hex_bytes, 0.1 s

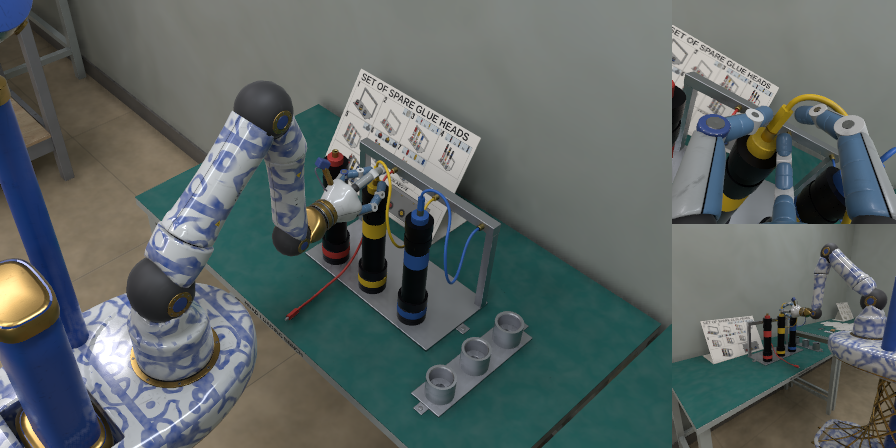R 79 1063 1297, 68 0 74, 74 0 -68, 27, tips 0 -21 146, 18 11 147, -19 11 146. Base. Camera 2132, 0 68 73, 100 0 0

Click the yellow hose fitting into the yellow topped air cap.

8057FC808800790804CED800800800800800800800800800800800800
